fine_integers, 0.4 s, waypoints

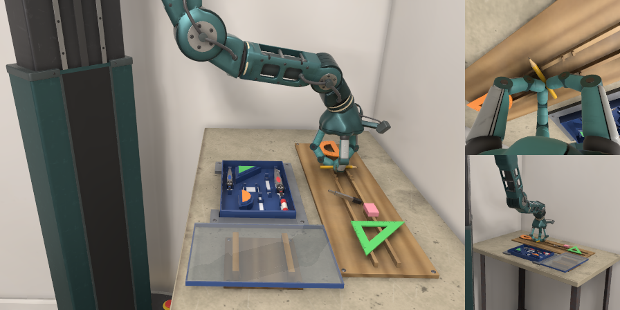R 335 377 11, 0 0 -100, -32 -95 0, 5, tips 0 -5 137, 14 8 136, -11 6 138. Base. Camera 722 -433 427, -60 69 -41, 75 66 2
33471,37682,1079,-30984,5084,66,539,0,-456,13682,1404,811,13636,-1057,610,13837,0,0,0

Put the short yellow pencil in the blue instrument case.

33753,37518,2952,-30987,5072,15,0,0,-141,13424,793,504,13334,-284,210,13315,16,0,-9
